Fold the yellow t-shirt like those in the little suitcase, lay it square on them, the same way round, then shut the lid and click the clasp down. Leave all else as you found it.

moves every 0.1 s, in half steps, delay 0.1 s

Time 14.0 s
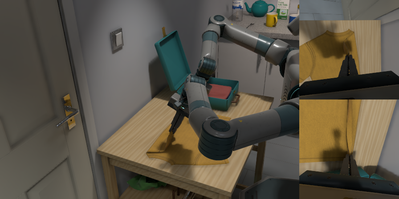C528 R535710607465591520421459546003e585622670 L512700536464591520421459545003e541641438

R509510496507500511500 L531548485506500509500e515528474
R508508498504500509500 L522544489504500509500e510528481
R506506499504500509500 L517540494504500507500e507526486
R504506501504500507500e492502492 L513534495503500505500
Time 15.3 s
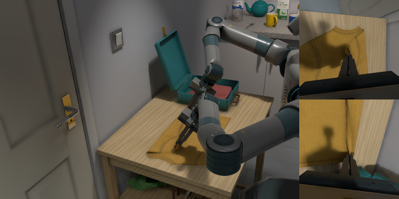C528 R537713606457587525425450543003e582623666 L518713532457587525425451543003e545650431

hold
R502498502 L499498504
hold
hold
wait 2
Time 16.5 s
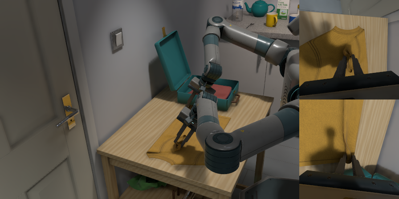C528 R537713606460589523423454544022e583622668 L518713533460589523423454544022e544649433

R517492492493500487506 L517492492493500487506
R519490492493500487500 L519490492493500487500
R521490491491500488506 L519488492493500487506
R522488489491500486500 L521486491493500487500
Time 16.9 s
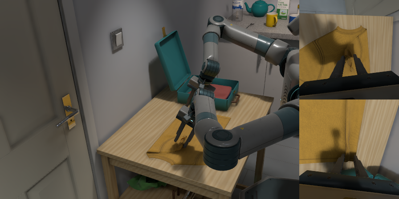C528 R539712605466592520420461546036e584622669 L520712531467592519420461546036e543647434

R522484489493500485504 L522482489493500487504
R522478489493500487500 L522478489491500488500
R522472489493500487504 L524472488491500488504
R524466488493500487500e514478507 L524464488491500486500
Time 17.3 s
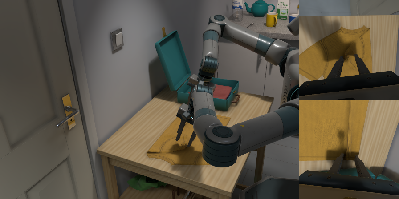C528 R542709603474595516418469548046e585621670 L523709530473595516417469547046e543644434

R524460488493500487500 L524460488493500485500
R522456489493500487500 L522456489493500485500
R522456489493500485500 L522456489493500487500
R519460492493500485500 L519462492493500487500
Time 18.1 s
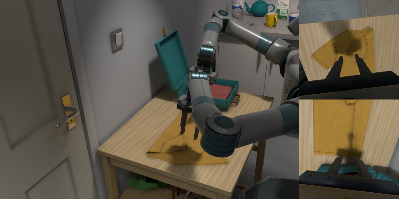C528 R548698600487599507414485550050e589616672 L529699526487599508414485549050e543637437

hold
hold
L502498500
R502500500
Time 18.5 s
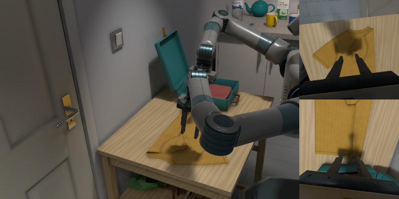C528 R548698600488599507414486550050e589616672 L529698526488599507414486549050e542636437

hold
Re496500499 L502500500e500496500
Re496496499 Le498492500
R502500502e494494499 Le498490500
Re492492500 Le498490500
Re492492500 Le496490501
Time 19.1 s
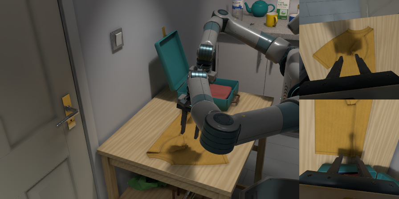C528 R548698600488599507414486550050e589615672 L529698526488599507414486549050e542635437

Re490490500 Le496488501
Re490488500 Le496486501
Re487486499 Le496484501
Re487486499 Le496484501
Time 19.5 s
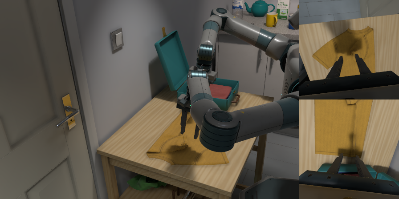C528 R548698600488599507414486550050e588613672 L529698526488599507414486549050e542633437

Re487484499 Le496482501
Re487484499 Le496480501
Re487482499 Le496478501
Re487482497 Le496478501
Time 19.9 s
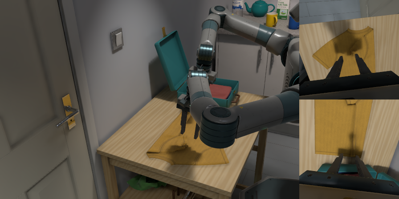C528 R548698600488599507414486550050e586610672 L529698526488599507414486549050e542630437

R502500500e487484497 Le497478503
Re487486499 Le497480503
Re487486499 Le497480503
Re487484499 Le497478503
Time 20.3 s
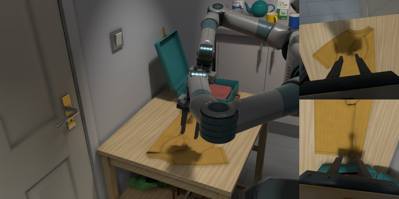C528 R548698600488599507414486550050e584607671 L529698526488599507414486549050e541626437

Re487482497 Le497476503
Re487482497 Le498474502
Re489482496 Le499474504
Re489484496 Le499476504
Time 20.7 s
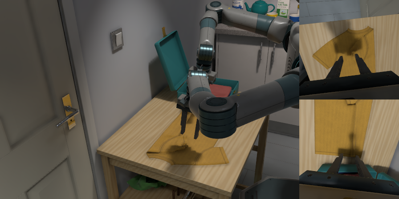C528 R548698600488599507414486550050e582604671 L529698526488599507414486549050e541622437

Re491482496 Le499476504
Re491484496 Le499478504
Re491484496 Le499478504
Re491484496 Le499476506
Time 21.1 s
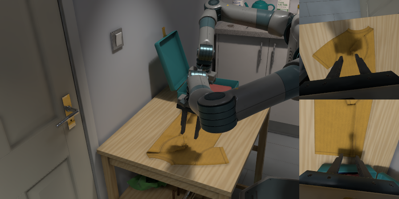C528 R548698600488599507414486550050e580600670 L529698526488599507414486549050e541618438

R502496502e492482494 Le499474506
Re493484495 Le499474506
Re492484494 Le499476506
Re495486495 Le499478506
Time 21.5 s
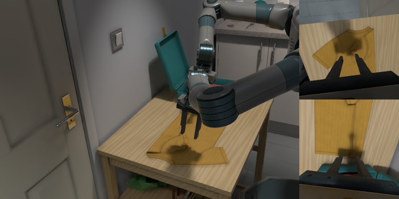C528 R548698600488599507414486549050e579597670 L529698526488599507414487549050e541614439

Re495488495 Le501482506
Re497490495 Le501484504
Re497492495 Le501486504
hold
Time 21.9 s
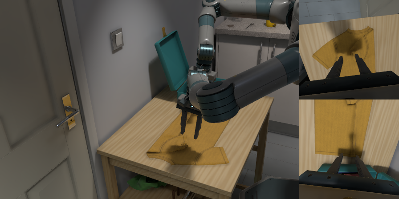C528 R548698600488599507414486550050e578595669 L529698526488599507414487549050e541610439

Re497494497 L502496502e499488504
R502496500
Re500494498 Le499492504
L502496500
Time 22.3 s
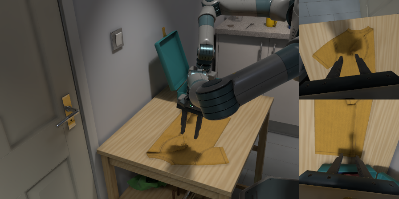C528 R548698600488599507414486550050e578594668 L529698526488599507414486549050e541609440

hold
hold
hold
R508498498 L506498499
R513498495 L511498495
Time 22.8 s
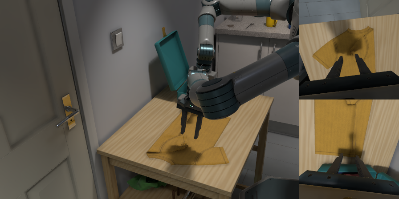C528 R548698600488599507414486550050e578593668 L529698526488599507414486549050e541608440

R524498488500500498500 L524498488500500498500
R535500482497500497495 L535498482497500497500
R548502475497500495500 L548500475497500495500
R556504469496500493495 L557504471496500493494
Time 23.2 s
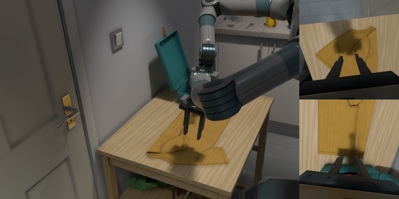C528 R552698598489599506414487550045e578594668 L533698524489599506414488549050e542608439

R564506465496500493500 L562506467496500493500
R564508465496500493500e490516484 L566508464496500493500
R564510467496500493500 L566512466496500493500
R562514467496500493500 L564514467496500493500
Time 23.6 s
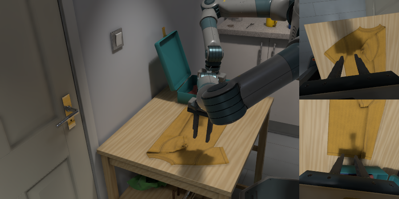C528 R560699593493600504414491550040e577597666 L541699519492600505413491549044e544609435

R561516470496500493500 L560516468494500491500
R557518471494500493500 L557516471494500491500
R553518473494500493500 L553518473494500491500
R551520474494500491500 L551518474496500493500e510508490
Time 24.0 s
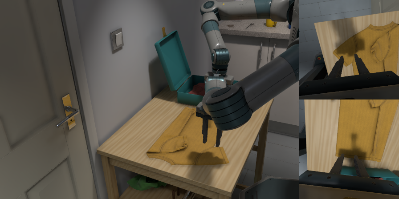C528 R571702587497600502413496550040e575601664 L551702513497600502413497550044e547611431

R550522474 L550522474
R546528477e493530479 L550528474
R544534478 L548534477
R539538481 L543538480
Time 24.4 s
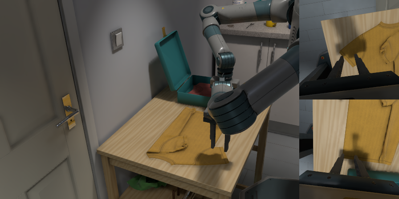C528 R578706583500600500413500550040e575606662 L559706509500600500413500550044e549613429

R532540487 L534540486
R523538491 L523538491
R513534495 L515534494
R508530498 L508530498
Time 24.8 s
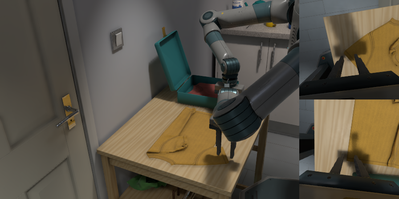C528 R583713580500600500413500550040e574613658 L564713507500600500413500549044e552618427

R504526499 L506524499
R502520502 L502518502
R502512502 L502512502
R502508502
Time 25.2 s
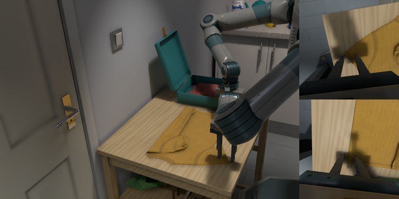C528 R583717580500600500413500550040e575617658 L565717506500600500413500550044e552620428

hold
hold
R500504502 L500504502
R498504502500500500495 L498504502500500498495
R497504505 L497504503
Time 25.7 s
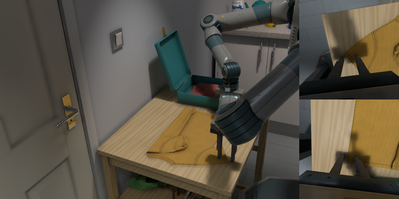C528 R583717580500600500413500550040e575617658 L565717506500600501413499549044e552621428

R497502505500500498496 L497504503498500498495
R497502505500500498496 L495504503
R497502505500500498496 L495504503498500498496
R497504505500500500495 L495504505
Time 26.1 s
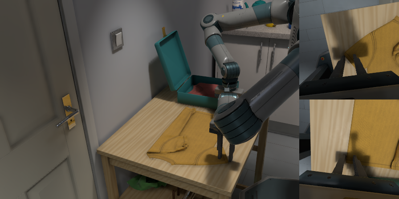C528 R582717580500600500413500550031e575617658 L564717507500600500413500549034e552621428

R495504505500500500496 L495504505500500500496
R495504505500500500496 L495504505
R495502505500500500496 L495504503500500500496
R495502505500500500496 L495504503
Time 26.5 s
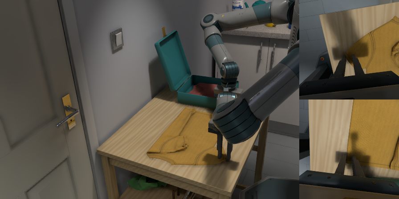C528 R581717581500600500413500550022e575616658 L563717507500600500413500550025e551621429

R495504505500500498496 L495504503500500498496
R495504505500500498496 L495504505
R495504505500500500496 L495504503500500498496
R495504505500500500496 L495504505
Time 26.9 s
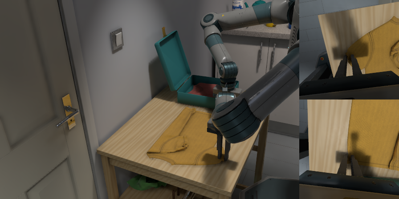C528 R580717581500600500413500550014e575616659 L562717508500600500413500550017e551620429

R495504505500500500497 L495504503500500500497
R495502505500500500497 L493504506
L495504503498500500497
R497504505500500500497
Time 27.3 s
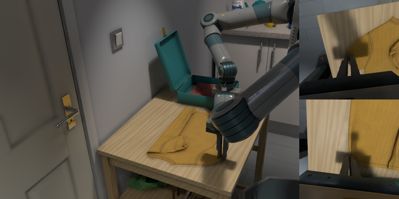C528 R580717582500600500413500550004e576616659 L561717509500600501413500550010e551620430

L498504502500500500497
L498504500500500500500
R501504504500500500505 L500504500
hold
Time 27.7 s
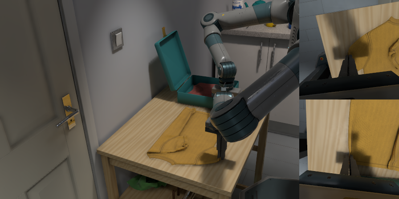C528 R579717582500600500413500549003e576615660 L560717509500600500413500550003e550620430

R500504502500502500505
Re497498497 L500504500500500500505
hold
hold
hold
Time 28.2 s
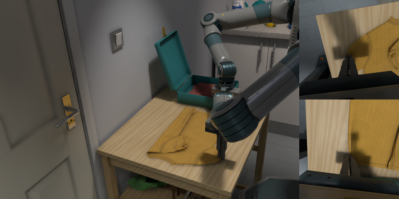C528 R579717582500600500413500550004e575615659 L560717509500600500413500550003e550620430

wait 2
R501496504 L500496500
R501492504 L500488500
R499488504500500498500 L498478502498500498500
R498484502499500496500 L497470505497500497500
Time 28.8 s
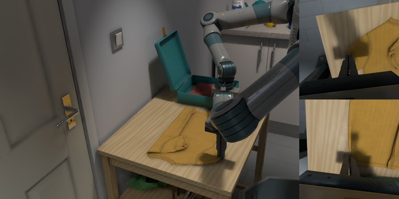C528 R579717583500600500414500550004e575615660 L560716509500600500413500550003e550620430

R498482502497500495500 L495462507497500495500
R498482502497500495500 L492456508497500495500e482468512
R495480505496500493500 L484448512496500493500
R491478506496500493500 L478442513494500491500
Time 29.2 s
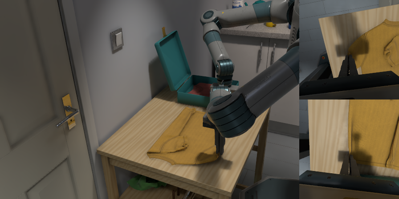C528 R578714583503600499414503550004e576612661 L558711510503600499413503550003e549617431

R488476509494500491500 L470438519493500489500
R486476509493500489500 L462436523493500489500
R484478512493500489500 L455438529493500489500
R482480512493500487500 L449440530493500489500
